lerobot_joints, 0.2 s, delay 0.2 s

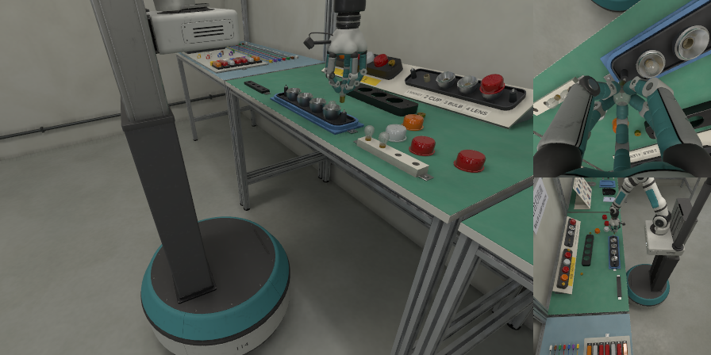R joints 27 29 126 -1 25 -35, 428 -188 926, 0 -1 -100, 99 16 0, 20, tips 0 -18 146, 16 -5 146, 10 14 146, -11 15 147, -17 -5 147. Torso joints 771. Base. Camera -92 -882 1167, 31 79 -53, 92 -40 -6
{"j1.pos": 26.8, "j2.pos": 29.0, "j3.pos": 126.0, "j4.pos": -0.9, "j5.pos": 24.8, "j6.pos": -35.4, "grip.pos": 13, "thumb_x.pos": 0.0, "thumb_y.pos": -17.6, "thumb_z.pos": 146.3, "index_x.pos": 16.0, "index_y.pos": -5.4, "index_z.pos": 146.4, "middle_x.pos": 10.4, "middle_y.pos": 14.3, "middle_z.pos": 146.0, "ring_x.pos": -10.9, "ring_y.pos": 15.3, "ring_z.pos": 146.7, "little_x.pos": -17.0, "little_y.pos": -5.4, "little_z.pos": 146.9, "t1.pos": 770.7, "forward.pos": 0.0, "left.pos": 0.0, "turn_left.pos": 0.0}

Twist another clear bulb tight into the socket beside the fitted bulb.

{"j1.pos": 16.1, "j2.pos": 26.7, "j3.pos": 131.0, "j4.pos": 0.0, "j5.pos": 21.9, "j6.pos": -43.0, "grip.pos": 3, "thumb_x.pos": 0.0, "thumb_y.pos": -11.4, "thumb_z.pos": 143.2, "index_x.pos": 9.0, "index_y.pos": -2.5, "index_z.pos": 142.5, "middle_x.pos": 6.0, "middle_y.pos": 8.2, "middle_z.pos": 142.2, "ring_x.pos": -5.5, "ring_y.pos": 7.0, "ring_z.pos": 141.7, "little_x.pos": -7.8, "little_y.pos": -2.6, "little_z.pos": 142.4, "t1.pos": 770.7, "forward.pos": -0.1, "left.pos": 0.0, "turn_left.pos": 0.0}
